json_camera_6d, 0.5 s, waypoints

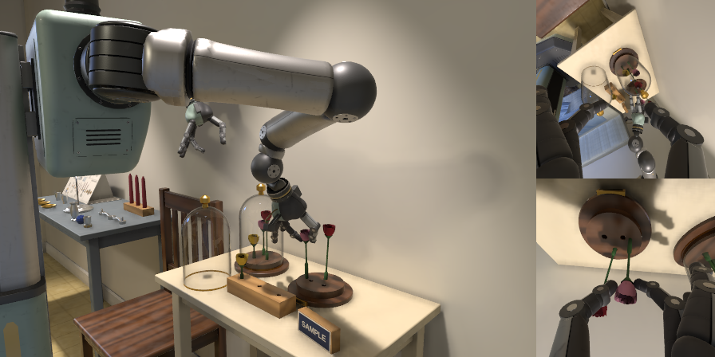R 98 155 1034, 43 78 46, -75 3 66, 22, tips 0 -21 144, 23 91 138, 0 19 146, -23 91 138. L -183 -112 1281, 41 90 -15, 91 -39 15, 55, tips 0 37 145, 23 -103 129, 0 -35 146, -23 -102 129. Base. Camera 465, -1 -99 -15
{"right": {"position": [0.098, 0.155, 1.034], "rotation": [-0.499, 0.631, -0.594, -0.752, 0.026, 0.659], "gripper": 0.022, "thumb": [0.000, -0.021, 0.144], "index": [0.023, 0.091, 0.138], "middle": [0.000, 0.019, 0.146], "ring": [-0.023, 0.091, 0.138]}, "left": {"position": [-0.183, -0.112, 1.281], "rotation": [-0.080, 0.201, 0.976, 0.909, -0.387, 0.154], "gripper": 0.055, "thumb": [0.000, 0.037, 0.145], "index": [0.023, -0.103, 0.129], "middle": [0.000, -0.035, 0.146], "ring": [-0.023, -0.102, 0.129]}, "base": [0.000, 0.000, 0.000]}

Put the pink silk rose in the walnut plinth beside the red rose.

{"right": {"position": [0.097, 0.168, 1.036], "rotation": [-0.493, 0.633, -0.597, -0.751, 0.037, 0.660], "gripper": 0.014, "thumb": [0.000, -0.019, 0.143], "index": [0.023, 0.090, 0.139], "middle": [0.000, 0.014, 0.145], "ring": [-0.023, 0.090, 0.139]}, "left": {"position": [-0.183, -0.112, 1.281], "rotation": [-0.080, 0.201, 0.976, 0.909, -0.387, 0.154], "gripper": 0.055, "thumb": [0.000, 0.037, 0.145], "index": [0.023, -0.102, 0.130], "middle": [0.000, -0.035, 0.146], "ring": [-0.023, -0.102, 0.130]}, "base": [0.000, 0.000, 0.000]}
